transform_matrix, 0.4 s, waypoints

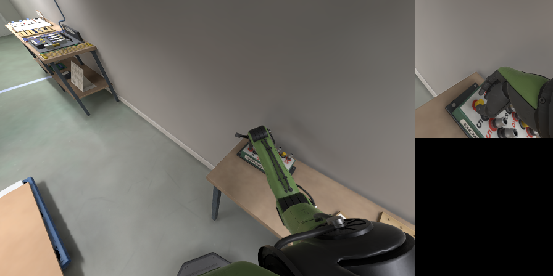R 567 -405 91, 2 -2 -100, 76 -65 3, 20, tips 15 26 124, 24 61 124, 5 61 124, -11 43 56. Base. Head -17 49. Camera 125 -24 755, 63 -19 -75, -30 -96 0
matrix: 0.653 0.757 0.021 0.567 0.757 -0.653 -0.024 -0.405 -0.004 0.032 -0.999 0.091; gripper: 0.020; thumb: 0.015 0.026 0.124; index: 0.024 0.061 0.124; middle: 0.005 0.061 0.124; ring: -0.011 0.043 0.056
base: 0.000 0.000 0.000
head: -0.300 0.850

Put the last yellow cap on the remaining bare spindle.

matrix: 0.717 0.697 0.023 0.566 0.697 -0.717 -0.025 -0.414 -0.001 0.034 -0.999 0.137; gripper: 0.018; thumb: 0.015 0.030 0.124; index: 0.024 0.063 0.125; middle: 0.006 0.063 0.125; ring: -0.010 0.040 0.061
head: -0.297 0.850
